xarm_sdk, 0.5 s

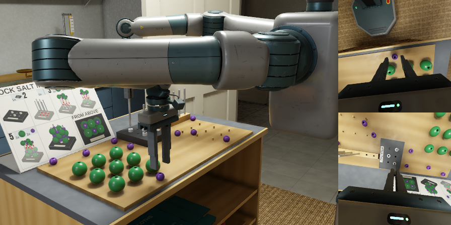R 749 0 195, 0 0 -100, 0 100 0, 7. L 412 211 73, 0 0 -100, 0 100 0, 44. Base. Camera -219 942 502, 61 -75 -27, -78 -63 -2
right.set_servo_cartesian([748.6, -0.1, 194.7, 179.9, 0.0, 179.9])
right.set_gripper_position(44)
left.set_servo_cartesian([412.2, 211.3, 72.9, -179.7, -0.1, -180.0])
left.set_gripper_position(292)
base.move(0.0, 0.0, 0.0)

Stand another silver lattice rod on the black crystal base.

right.set_servo_cartesian([748.5, 0.5, 156.4, 179.9, 0.1, 179.9])
right.set_gripper_position(0)
left.set_servo_cartesian([412.2, 211.0, 72.9, -179.7, -0.2, -180.0])
